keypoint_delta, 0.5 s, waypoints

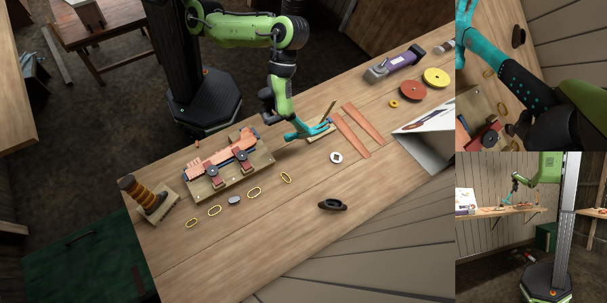R 83 560 360, -59 80 -13, 59 31 -74, 0, tips 37 65 102, 20 35 71, 6 35 70, -9 31 66. Base. Camera 1623, -1 90 43, 100 1 0

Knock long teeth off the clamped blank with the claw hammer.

R509548539585546505577532498t497506497i502508483m502506484r500511481 B500500500
